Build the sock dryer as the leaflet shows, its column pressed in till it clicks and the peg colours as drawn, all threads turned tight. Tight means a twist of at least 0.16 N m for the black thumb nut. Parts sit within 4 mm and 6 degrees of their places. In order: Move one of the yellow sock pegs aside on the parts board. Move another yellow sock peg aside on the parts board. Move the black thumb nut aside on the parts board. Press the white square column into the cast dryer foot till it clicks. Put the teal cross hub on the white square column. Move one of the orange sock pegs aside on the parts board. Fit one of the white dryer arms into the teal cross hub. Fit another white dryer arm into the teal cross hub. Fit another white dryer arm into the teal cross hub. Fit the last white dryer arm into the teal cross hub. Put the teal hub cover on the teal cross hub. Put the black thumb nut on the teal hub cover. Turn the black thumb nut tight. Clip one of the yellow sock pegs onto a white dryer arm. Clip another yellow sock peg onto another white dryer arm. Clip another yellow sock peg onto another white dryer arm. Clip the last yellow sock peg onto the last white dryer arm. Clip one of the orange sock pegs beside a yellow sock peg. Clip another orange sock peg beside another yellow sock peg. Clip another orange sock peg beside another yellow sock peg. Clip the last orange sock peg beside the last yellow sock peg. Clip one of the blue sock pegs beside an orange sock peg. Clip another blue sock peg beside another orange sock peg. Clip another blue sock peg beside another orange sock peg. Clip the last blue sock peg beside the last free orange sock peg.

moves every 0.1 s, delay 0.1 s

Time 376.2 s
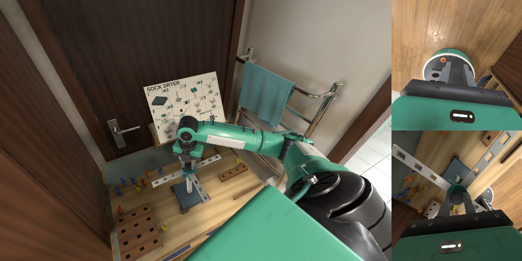C541 R494652364499600500597501476031e585610349 L429741158500600500436500577030e498626139 E462542

R500499499500556500500
R500499499500547500500
R500499499500536500500
R500499499500521500500
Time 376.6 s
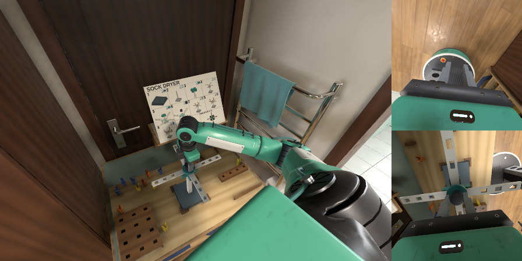C541 R494652364500600501543501410032e583615346 L429741158500600500436500577030e498626139 E462542

hold
hold
hold
hold
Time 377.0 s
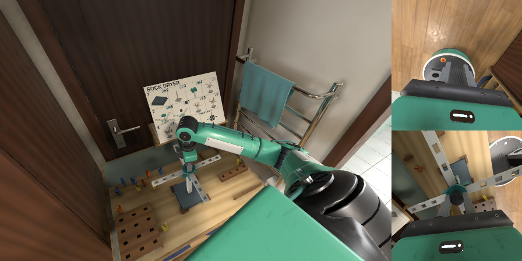C541 R494652364500600501527501404031e582617346 L429741158500600500436500577030e498626139 E462542

hold
R499500499
hold
hold
R499500499500501500512
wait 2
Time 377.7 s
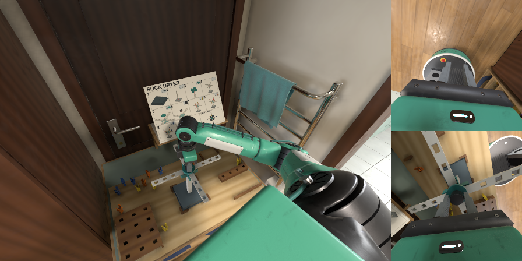C541 R494652364500600501526501403043e582617346 L429741158500600500436500577030e498626139 E462542

hold
R501499499500494500500
R501499499500484500500
R500498499501473501500
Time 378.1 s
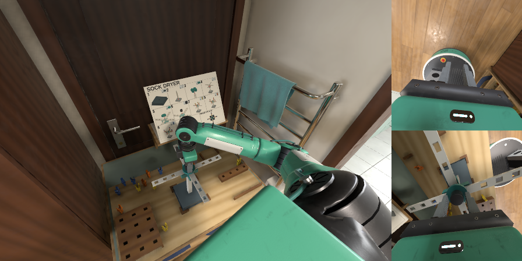C541 R494653364500600501529501404043e582617346 L429741158500600500436500577030e498626139 E462542

R499498499501464501500
R500499498500462500500
R500499499500469500500
R500499499500479500460
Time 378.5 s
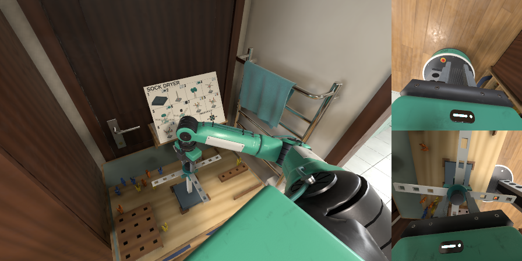C541 R494653364499600501574501433043e584613348 L429741158500600500436500577030e498626139 E462542

R501499498500491500460
R501499498500498500460e502496502
hold
hold
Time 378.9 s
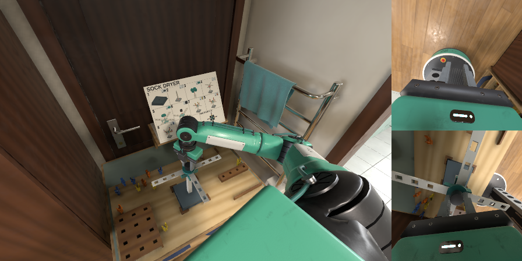C541 R494653364499600500582501443031e584611349 L429741158500600500436500577030e498626139 E462542

hold
R500499499500510500500
R500499499500522500500
R499499499500533500500
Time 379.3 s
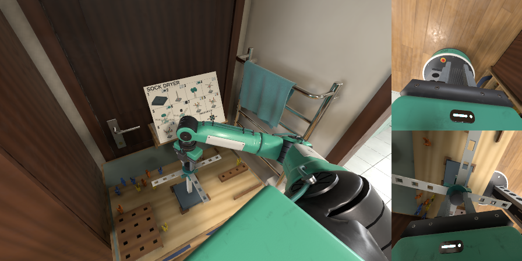C541 R494653364499600500576500435031e584611349 L429740158500600500436500577030e498626139 E462542

R499499499500540500500
R499499499500538500500
R500499499501529500500
R500499499501516500500
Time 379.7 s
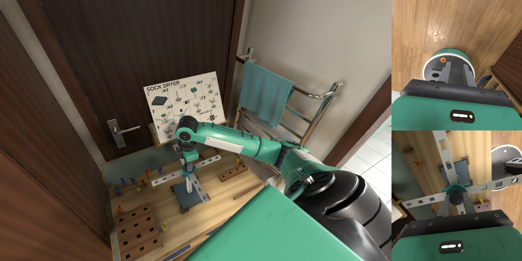C541 R494652364500600500539500408031e582615346 L429740158500600500436500577030e498626139 E462542

hold
hold
R500499499500501500513
hold
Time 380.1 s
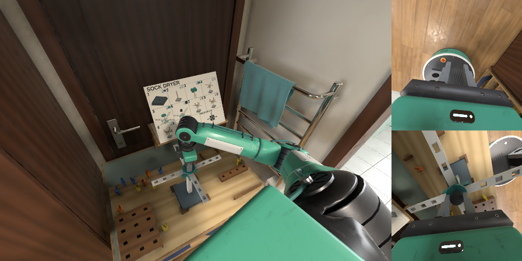C541 R494652364500600501527501404031e582617345 L429740158500600500436500577030e498626139 E462542

hold
hold
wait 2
R500493499
R500487498500499500484
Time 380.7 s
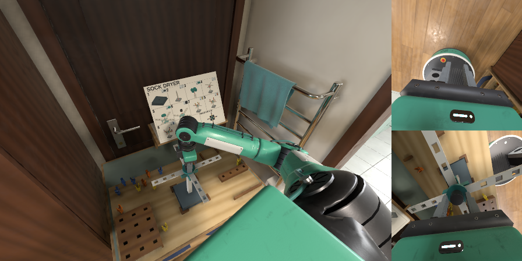C541 R494652364500600501526501403044e582617345 L429741158500600500436500577030e498626139 E462542

R499479496
R496476491500498500500
R490478480500496500500
R484487470500493500500e484503504
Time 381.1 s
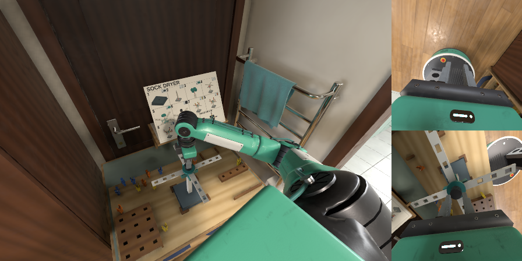C541 R493645362500600501527501404028e580615347 L429740158500600500436500577030e498626138 E462542

R480498462500490500500
R478509459500489500500
R479525462500488500500
R481538465500487500500
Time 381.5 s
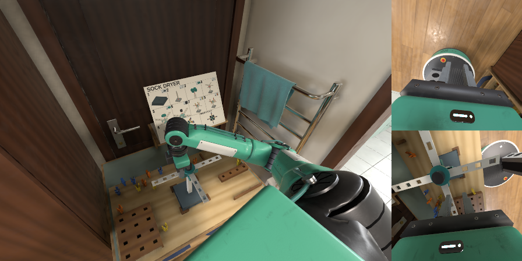C541 R485644348500600501540501408028e572619347 L429741158500600500436500577030e498626139 E462542

R483548467500486500500
R484553469500486500500
R484555470500486500500e491517485
R484555469500486501500e489516486
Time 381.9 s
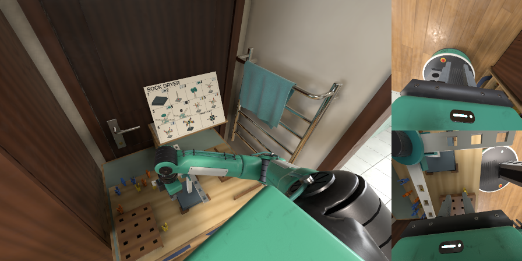C541 R477664335500600501557500418028e567628341 L429741158500600500436500577030e498626139 E462542

R485551471500487501500
R487545474499489500500
R490532481500492500500
R494519489500495501500
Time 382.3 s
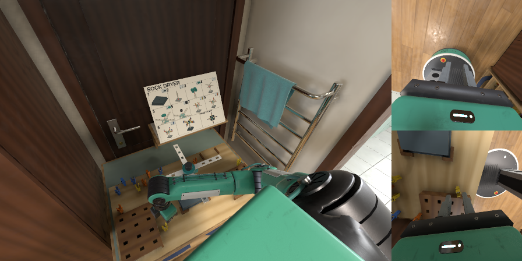C541 R471686323500600500572500431028e562635335 L429741158500600500436500577030e498626139 E462542

R498509495
hold
hold
hold
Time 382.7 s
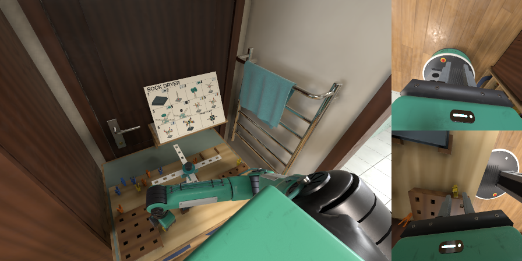C541 R470692320500600500575500434028e561637333 L429741158500600500436500577030e498626139 E462542

hold
hold
hold
R501499500
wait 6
R500502500
R499504500
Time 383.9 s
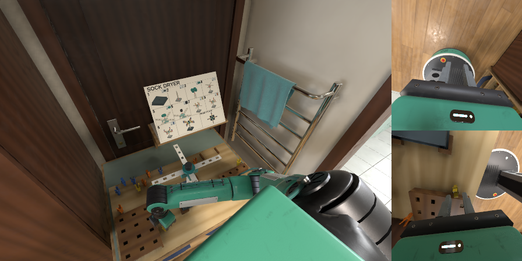C541 R470692320500600500575500434028e561637333 L429741158500600500436500577030e498626139 E462542

R499508501
R499511501
R500515500
R500517499e498501498
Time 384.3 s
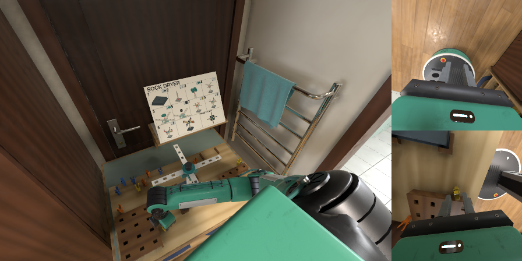C541 R469696321500600500575500434028e560638332 L429741158500600500436500577030e498626139 E462542

R500512500
R500503500501500500500
hold
R501499499500500500480
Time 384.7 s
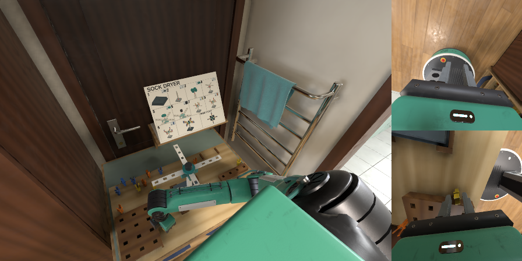C541 R469700321500600500575500434028e560638331 L429741158500600500436500577030e498626139 E462542

hold
hold
R500500500
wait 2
R500494499
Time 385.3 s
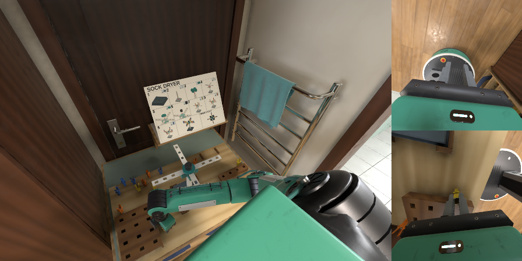C541 R469700321500600500575500434012e560638332 L429741158500600500436500577030e498626139 E462542

R501486500
R502475501500499500500
R504467502500496500500
R508461506500489500500
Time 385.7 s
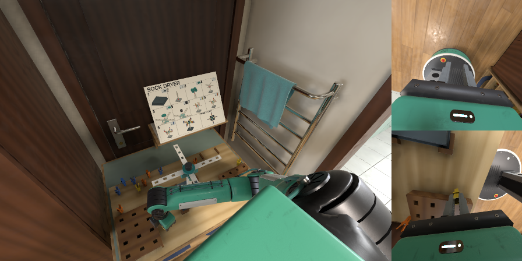C541 R469695321500600500575500434012e561637333 L429741158500600500436500577030e498626139 E462542

R514456510500482500500e510478524
R519451514500476500500e514471528
R522446517500472499500e517465530
R523443518500471499500
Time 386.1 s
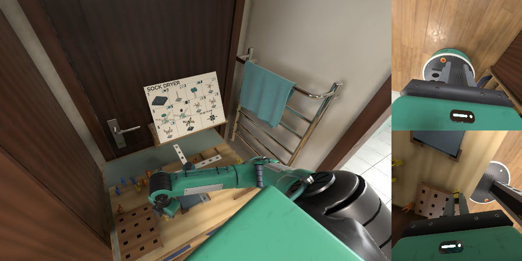C541 R473679324499600500587501450012e565628342 L429741158500600500436500577030e498626139 E462542

R524443518500470500500
R525445518500470500500
R525449519500471500500
R527462521500472499500
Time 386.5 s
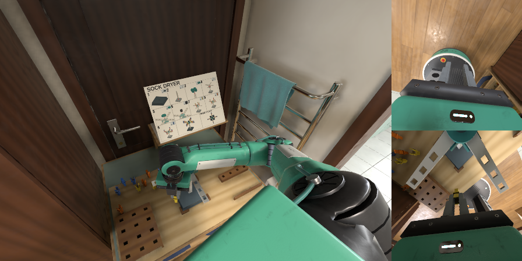C541 R484652333499600500600501496012e573612352 L429741158500600500436500577030e498626139 E462542

R529476523500475499500
R529489524500479500500
R527499522500482500500
R520502516501487500500
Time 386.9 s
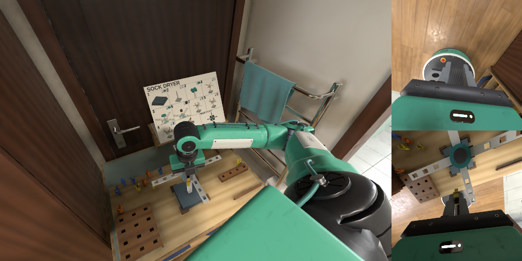C541 R496641343500600500594500533012e587599355 L429741158500600500436500577030e498626139 E462542

R512501510501493500500
R505500504500497500500
hold
hold
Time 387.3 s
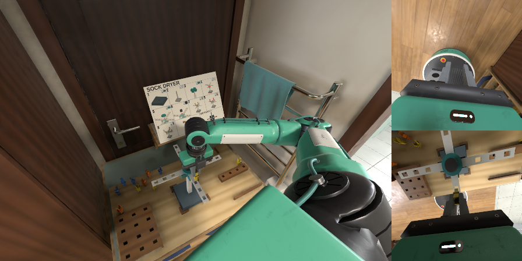C541 R502642348500600500589500545012e594594353 L429741158500600500436500577030e497626139 E462542

hold
hold
hold
R499499498
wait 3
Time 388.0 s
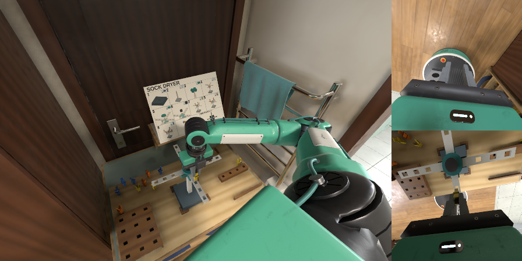C541 R502642348500600500589500545012e594594353 L429741158500600500436500577030e498626139 E462542

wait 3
R501505499
R501511498501500499500
R501513498
R500513499
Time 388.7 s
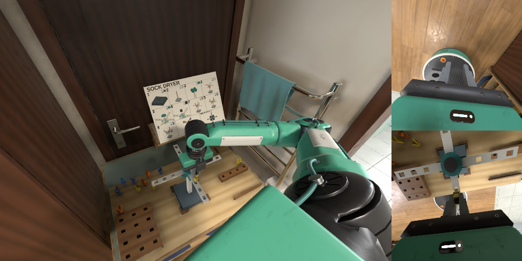C541 R502645348500600501589499545012e594595353 L429741158500600500436500577030e498626139 E462542

R500515499
R500517499500500500500
R500516498
R500513498
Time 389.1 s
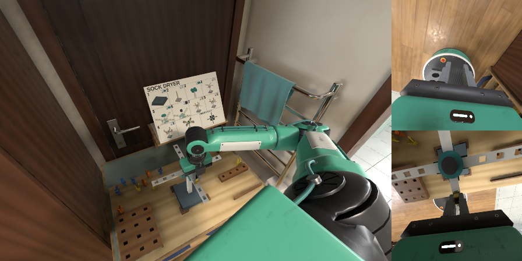C541 R502652348501600500589499545012e594597352 L429741158500600500436500577030e498626139 E462542

R500507499
R500502499
hold
hold
R500502499500500500512
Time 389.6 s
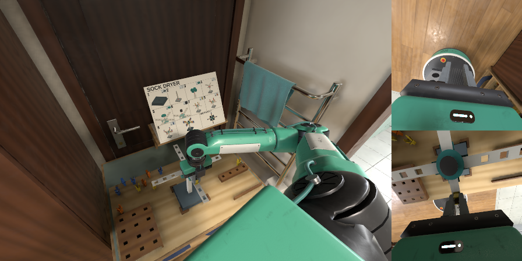C541 R502654348501600501589499545012e594598351 L429741158500600500436500577030e498626139 E462542

hold
hold
hold
hold
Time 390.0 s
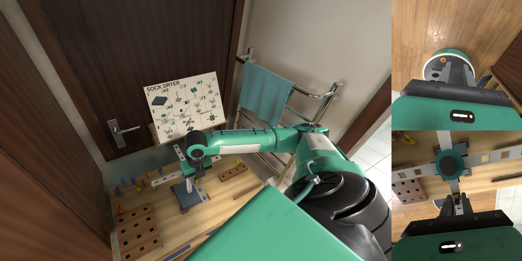C541 R502655348501600500589499545024e594599351 L429741158500600500436500577030e498626139 E462542

hold
R500494499
R499488499
R497480500500498500500
R492476502500494500505e492493508
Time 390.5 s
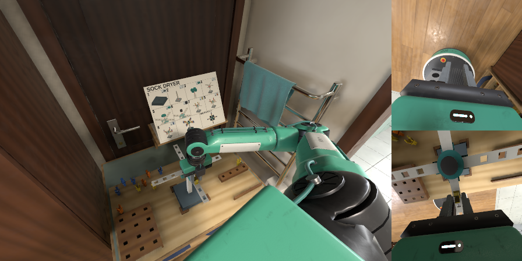C541 R502653348500600500589499545024e594598351 L429741158500600500436500577030e498626139 E462542

R480480507500486500500
R467488513500477500500
R455494518500468500500
R447496522500462500500
